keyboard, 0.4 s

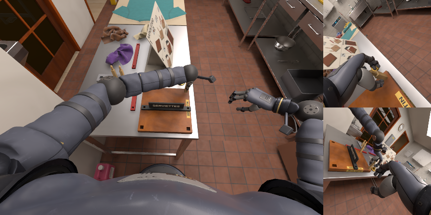R 331 503 305, -31 91 28, -68 -42 61, 34, tips 15 22 125, 24 71 126, 6 72 125, -10 40 66, -21 39 60. L 152 591 491, 0 100 2, -25 1 -97, 38, tips 15 -20 124, 24 -74 126, 6 -74 125, -10 -41 66, -22 -39 59. Base. Head 5 60. Camera 675, 0 87 50, 100 0 0

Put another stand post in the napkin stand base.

L> r50
